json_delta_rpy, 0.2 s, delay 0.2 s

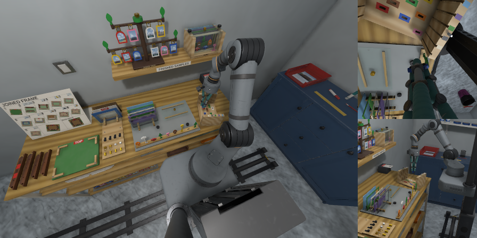R 455 -205 201, -7 14 -99, -66 -75 -6, 11. Camera 5 145 864, 51 -18 -84, -34 -94 0

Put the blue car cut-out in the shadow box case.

{"arm": {"position": {"x": 9.7, "y": -19.9, "z": -38.7}, "rotation": {"roll": -0.1, "pitch": 2.4, "yaw": -11.4}, "grip": 0.00}}
